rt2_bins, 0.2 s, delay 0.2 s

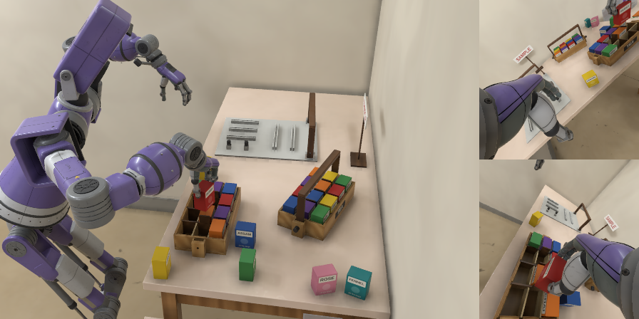R 460 -161 180, 1 -1 -100, 47 88 0, 52, tips 15 13 124, 23 80 126, 7 80 125, -10 42 56. L 340 362 222, 0 0 -100, -92 38 0, 74, tips 15 -2 124, 24 -91 125, 6 -91 125, -10 -40 66. Base. Camera 521 -1425 1064, 3 85 -53, 100 -4 0

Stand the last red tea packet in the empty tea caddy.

0 121 133 111 128 128 143 157 128 128 128 128 128 128 128 128 128 128 128 128 128 128 128 128 128 128 56 128 128 128 128 128 128 128 128 128 128 128 128 128 128 128
